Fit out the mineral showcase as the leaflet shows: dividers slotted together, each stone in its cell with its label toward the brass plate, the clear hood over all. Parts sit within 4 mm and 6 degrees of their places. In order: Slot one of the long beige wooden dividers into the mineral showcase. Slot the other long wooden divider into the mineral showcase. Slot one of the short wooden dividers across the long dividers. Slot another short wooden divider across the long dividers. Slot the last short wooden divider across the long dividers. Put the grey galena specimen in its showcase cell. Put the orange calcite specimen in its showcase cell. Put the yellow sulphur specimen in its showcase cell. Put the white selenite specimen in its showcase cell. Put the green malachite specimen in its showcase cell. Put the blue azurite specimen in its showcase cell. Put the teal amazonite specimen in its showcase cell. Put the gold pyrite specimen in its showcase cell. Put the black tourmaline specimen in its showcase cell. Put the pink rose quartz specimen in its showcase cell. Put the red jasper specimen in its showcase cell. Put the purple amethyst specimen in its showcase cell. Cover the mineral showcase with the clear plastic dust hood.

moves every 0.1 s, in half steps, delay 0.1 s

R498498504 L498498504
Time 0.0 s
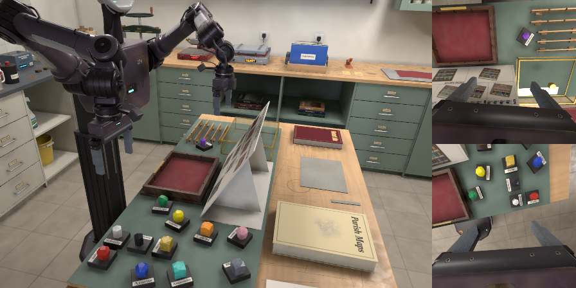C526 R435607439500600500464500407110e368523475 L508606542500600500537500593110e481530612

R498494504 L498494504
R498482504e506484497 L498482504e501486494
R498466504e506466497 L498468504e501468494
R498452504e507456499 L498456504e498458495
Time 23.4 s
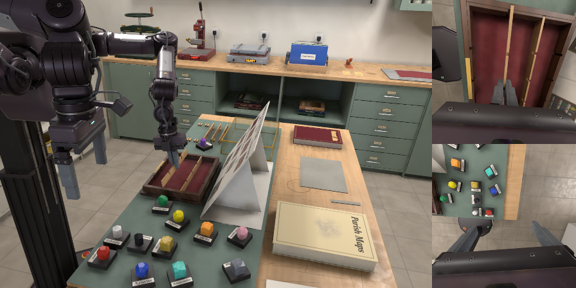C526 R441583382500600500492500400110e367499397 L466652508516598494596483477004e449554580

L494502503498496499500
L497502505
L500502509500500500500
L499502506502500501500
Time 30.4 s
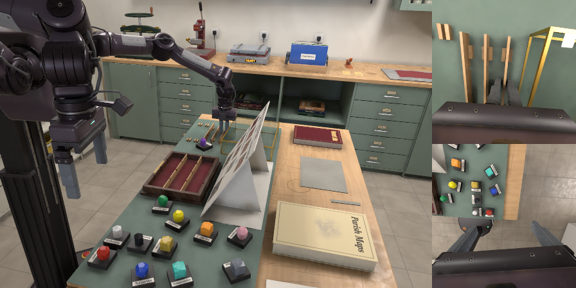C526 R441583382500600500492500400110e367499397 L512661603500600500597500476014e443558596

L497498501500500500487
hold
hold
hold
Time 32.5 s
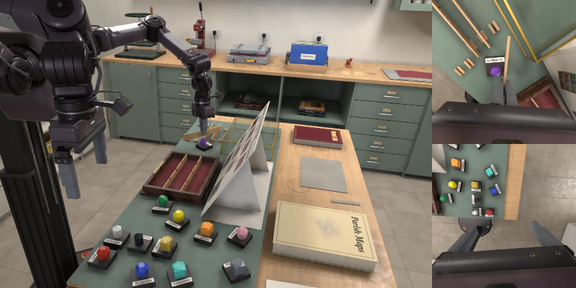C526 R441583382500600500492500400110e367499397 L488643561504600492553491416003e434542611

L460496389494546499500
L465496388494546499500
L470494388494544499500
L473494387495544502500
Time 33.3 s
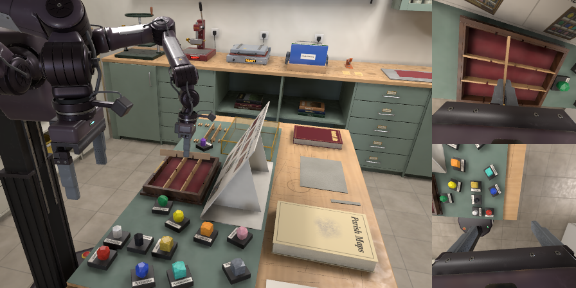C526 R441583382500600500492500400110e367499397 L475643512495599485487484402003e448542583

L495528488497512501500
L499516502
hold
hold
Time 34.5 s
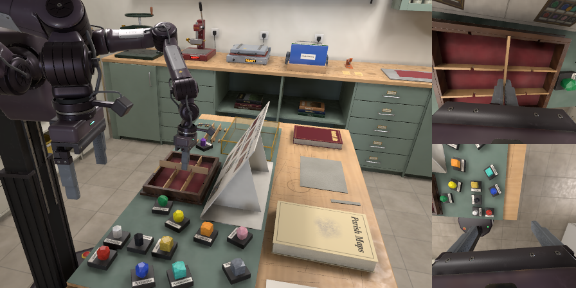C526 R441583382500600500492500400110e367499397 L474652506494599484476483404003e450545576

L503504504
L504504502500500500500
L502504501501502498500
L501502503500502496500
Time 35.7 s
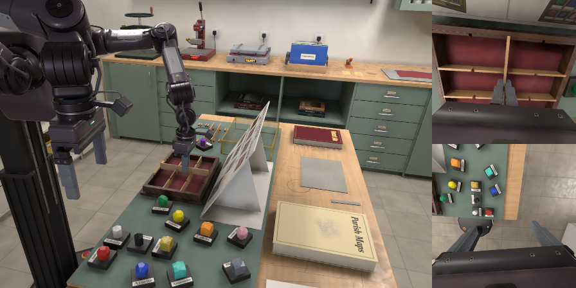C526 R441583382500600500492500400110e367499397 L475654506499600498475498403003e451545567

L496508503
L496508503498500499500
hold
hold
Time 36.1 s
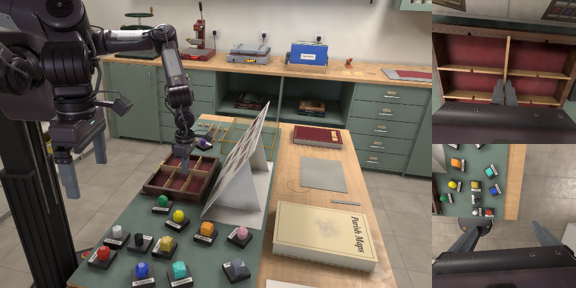C526 R441583382500600500492500400110e367499397 L475656507500600500476500403003e451546565

hold
hold
hold
hold
hold
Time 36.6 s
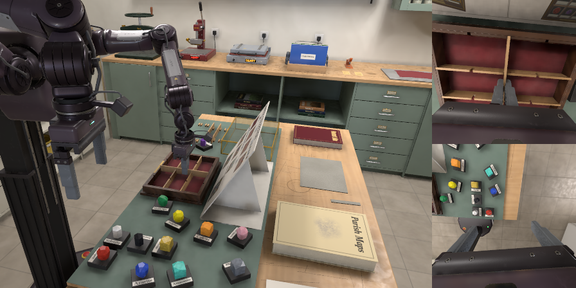C526 R441583382500600500492500400110e367499397 L474656506500600500476500403003e451546565

L498500504
hold
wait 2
L498504504
L496508503
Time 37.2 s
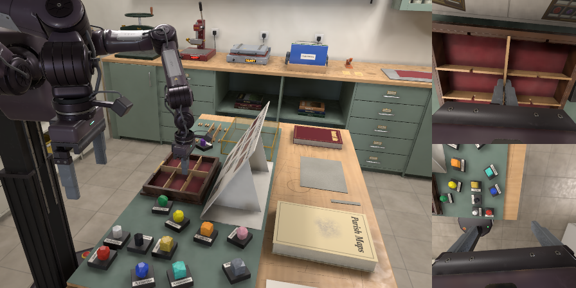C526 R441583382500600500492500400110e367499397 L474656507500600500476500403003e451546565

L497508501
L497506501
hold
L498500504
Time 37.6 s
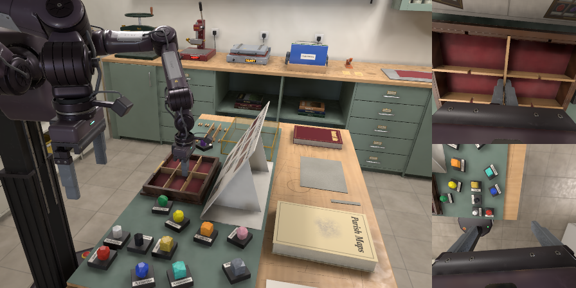C526 R441583382500600500492500400110e367499397 L474658506500600500476500403003e451548565

hold
hold
L498500504500500500510
hold
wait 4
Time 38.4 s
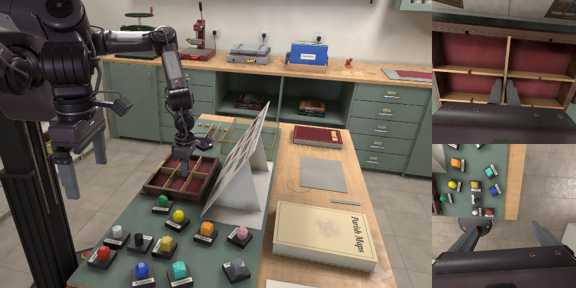C526 R441583382500600500492500400110e367499397 L474658507500600500476500403013e451548565

L497486501
L497466501
L500438504500492500511
L500412512500480500500
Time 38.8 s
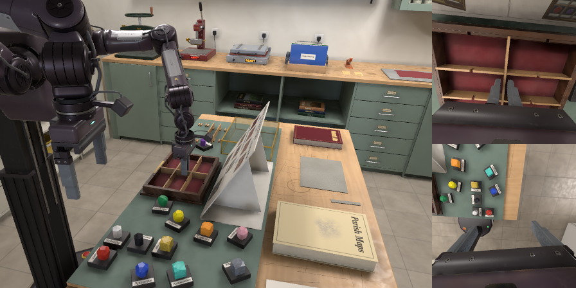C526 R441583382500600500492500400110e367499397 L474655507500600500476500403013e451546566

L506416540500468500500
L513448580500458500500e487472566
L520482606500454500500
L522502614500452500500
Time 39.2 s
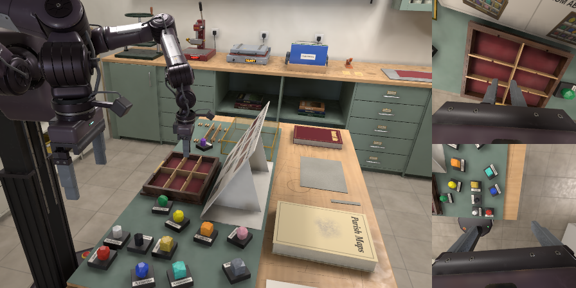C526 R441583382500600500492500400110e367499397 L476639516501600500499500400024e449537577

L521512616500452500500
L519514615500454500500
L520514613500454500500e471508562
L521514612500454500500
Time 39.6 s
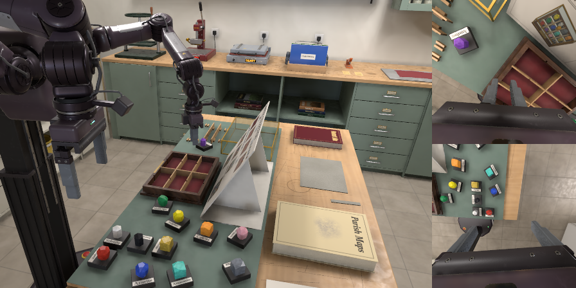C526 R441583382500600500492500400110e367499397 L481641541501600500535500406024e443539596

L521512612500454500500
L521514616502452501500
L521514616502452501500
L522514614500454500500
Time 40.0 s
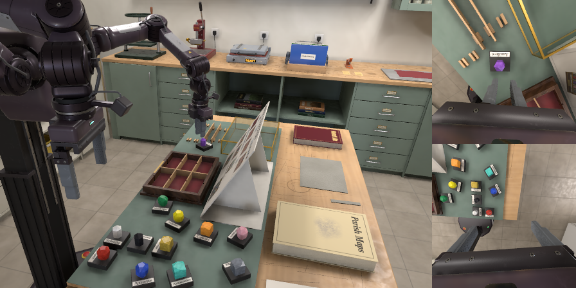C526 R441583382500600500492500400110e367499397 L486644566500600500566500425024e435542609

L521514612500454500500e478510527
L520512609501454498500e487510516
L518510601501458498500e489512512
L515510586500466500500e497514505
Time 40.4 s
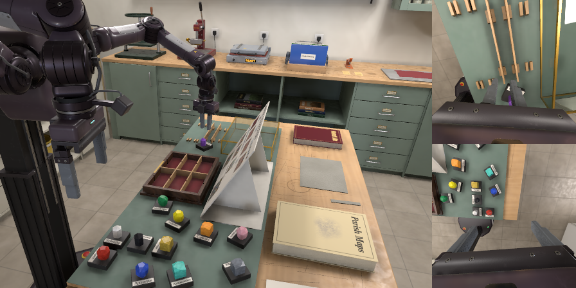C526 R441582382500600500492500400110e367499397 L491647591500600500589500454024e429545616

L513506564500474500500e500520504
L508504543501482498500e501518498
L503504524503490499500e504512497
L501496507501496498500
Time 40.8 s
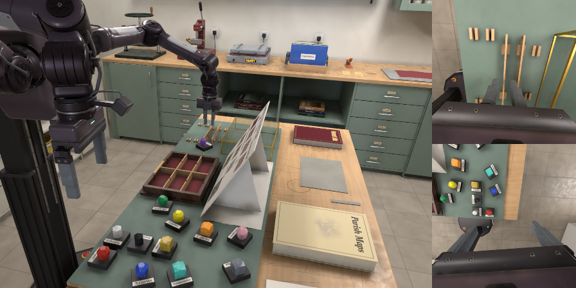C526 R441583382500600500492500400110e367499397 L494650607500600500596500474024e428548618

hold
L497498501500500500500
hold
hold
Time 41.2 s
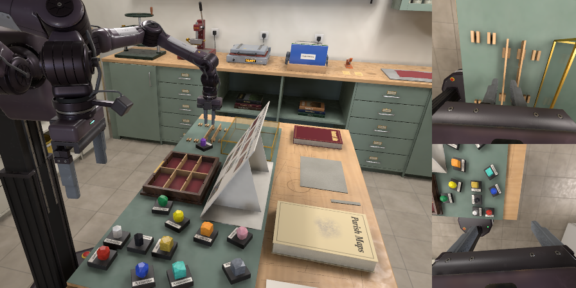C526 R441583382500600500492500400110e367499397 L495649608500600500597500476024e427549618

hold
hold
L497498496
hold
hold
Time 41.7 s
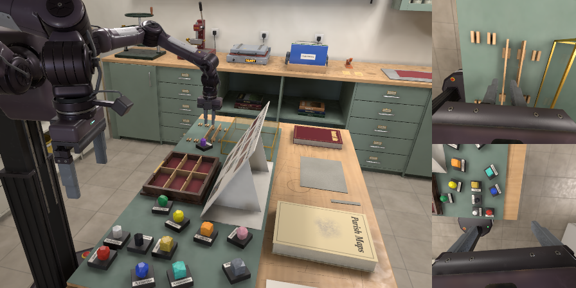C526 R441583382500600500492500400110e367499397 L495650608500600500597500476024e428549618

hold
L498520499
L498540499
L497546501
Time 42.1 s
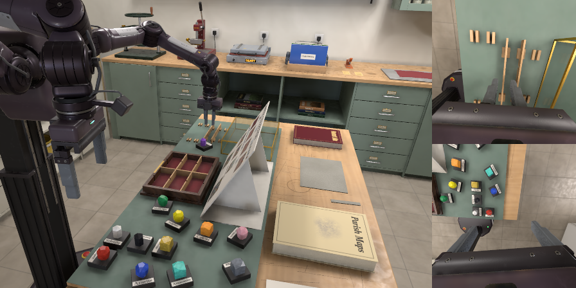C526 R441583382500600500492500400110e367499397 L495651607500600500597500476024e428549618

L497540501
L497528501
L498514499
L498504499
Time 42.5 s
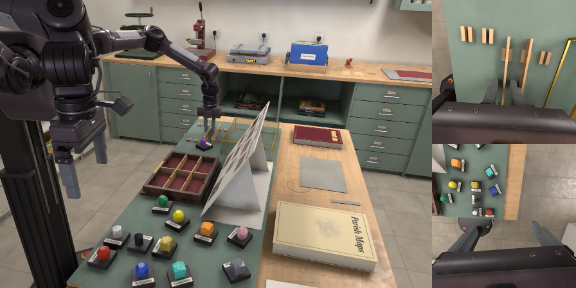C526 R441583382500600500492500400110e367499397 L495660607500600500597500476024e430554616

hold
L497498501500498500476
hold
hold
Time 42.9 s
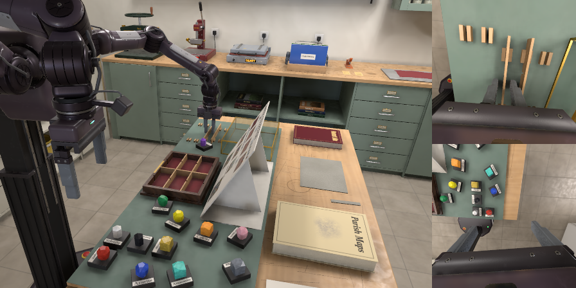C526 R441583382500600500492500400110e367499397 L495661607500600500597500476024e430554616

hold
hold
hold
hold
hold
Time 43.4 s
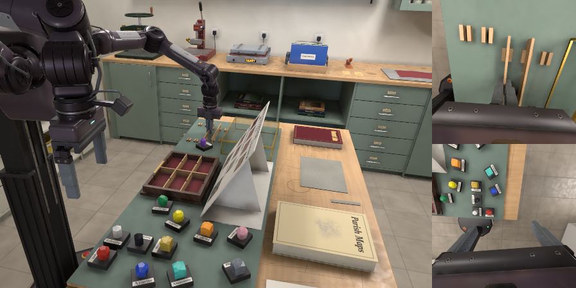C526 R441583382500600500492500400110e367499397 L495661607500600500597500476003e430554615

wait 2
L497478501500502500500
L496454495498506499500
L486438476497522496500
L473434453497540496500
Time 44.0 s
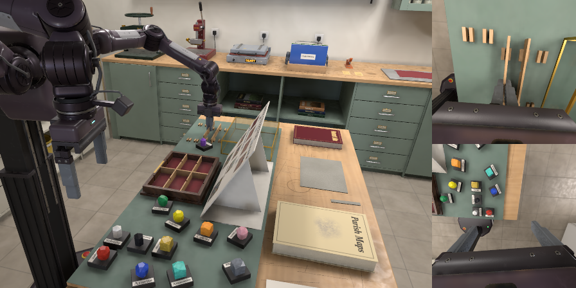C526 R441583382500600500492500400110e367499397 L495656607500600500597500474003e429552617

L460450428497550496500
L452474408497552496500e489478508
L454488400496552495500
L458490397495552497500
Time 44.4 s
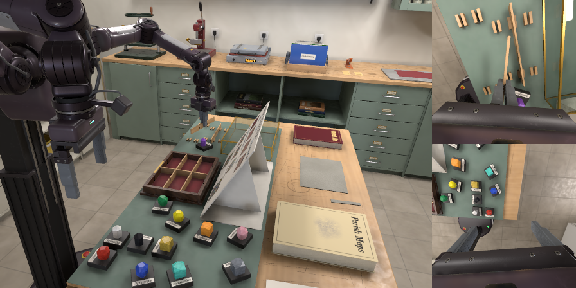C526 R441582382500600500492500400110e367499397 L487646592503600497582496442003e423546622

L464492394495550497500
L470492392495550497500
L475492391494552499500
L481492389494552499500e547488451
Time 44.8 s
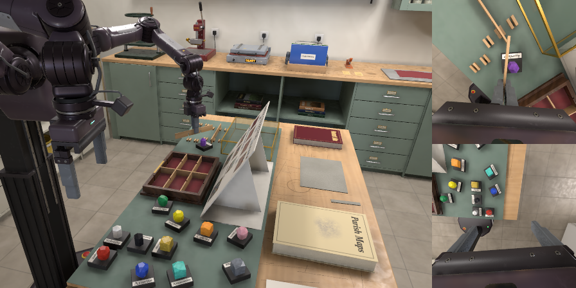C526 R441583382500600500492500400110e367499397 L479644568504600493553492415003e426545619

L488492389494550499500
L492492389493550501500
L497492392493550501500
L502494396493548501500
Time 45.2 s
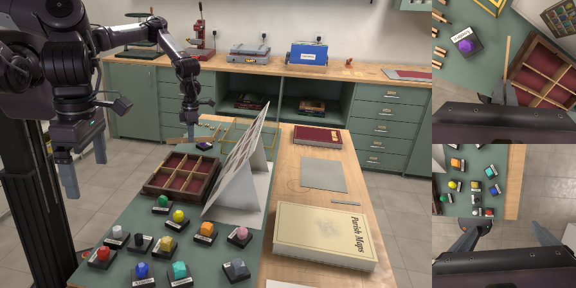C526 R441583382500600500492500400110e367499397 L477643543500599487515487402003e437543607

L501508414495542502500e538500425
L500522436496534500500
L500526466496524498500
L499524490498514499500
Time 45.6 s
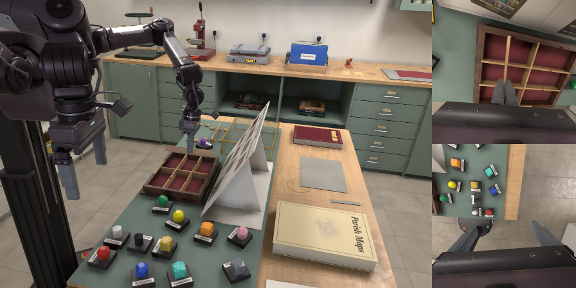C526 R441583382500600500492500400110e367499397 L478645523494599485483484403003e446543591

L499514502
hold
hold
hold
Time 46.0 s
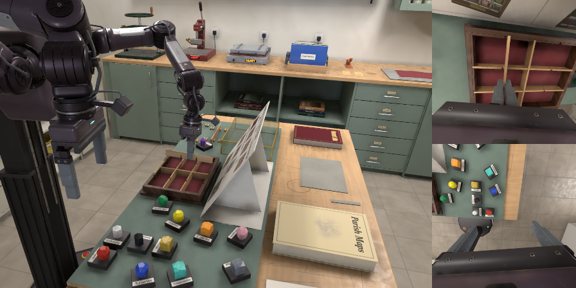C526 R441583382500600500492500400110e367499397 L478648521494599484477483404003e447545589

hold
hold
hold
L499500506
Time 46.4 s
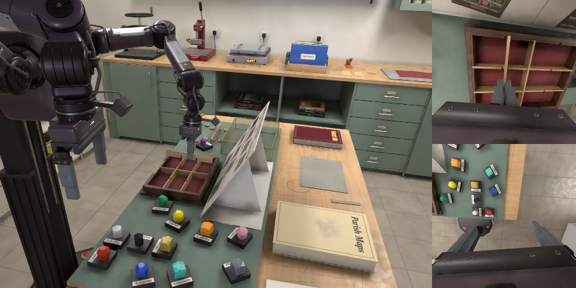C526 R441583382500600500492500400110e367499397 L478648521494599484477483404003e447545589

hold
hold
hold
L497510501497500501500
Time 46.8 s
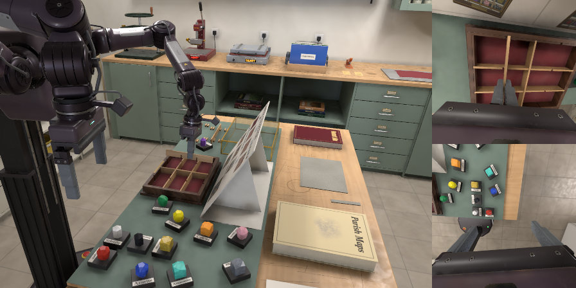C526 R441583382500600500492500400110e367499397 L478648522494599484477483404003e447545589

L497520501
L498516504
L498508504500500500500
L498504504500498500500
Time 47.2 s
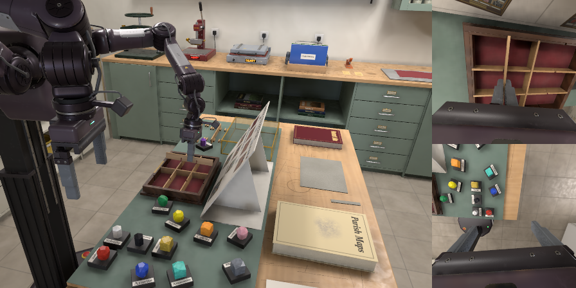C526 R441583382500600500492500400110e367499397 L478652522493598483477482404003e447547589

L497502505502496501500
L501502503
L504502502500500500500
L504504502499500497500
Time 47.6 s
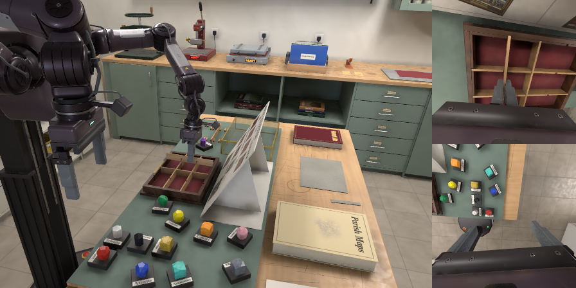C526 R441583382500600500492500400110e367499397 L478652522493598484478482404003e447547588

L503502504497500496500
L502502505499502497500
L502502505502504496500
L502502505506502497500
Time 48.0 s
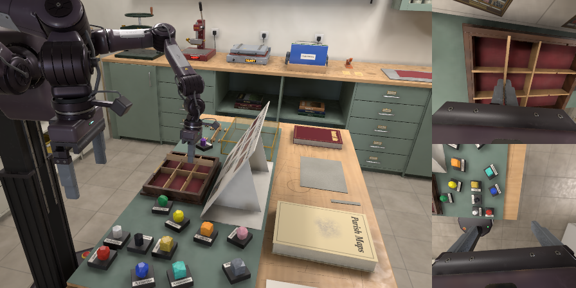C526 R441583382500600500492500400110e367499397 L478653522495598483476482405003e447548589

L500502504514500496500
L498504504523500492500
L497508501525500491500
L497508501515500494500
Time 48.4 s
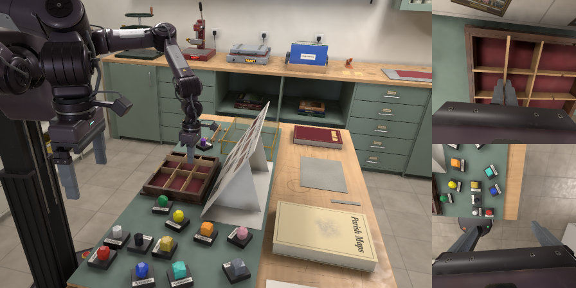C526 R441583382500600500492500400110e367499397 L478654522498600495476495403003e448547583

L496508503504500497500
L496508503
L496508503
hold
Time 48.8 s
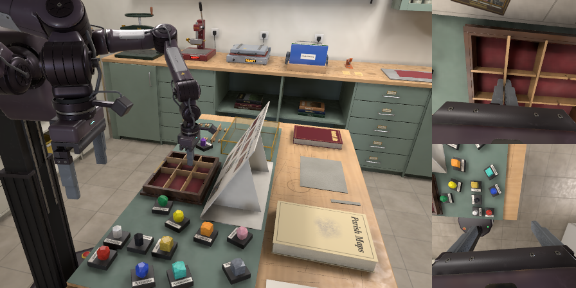C526 R441583382500600500492500400110e367499397 L478656522500600499476499403003e450547579

hold
hold
hold
L499504502
L499508502
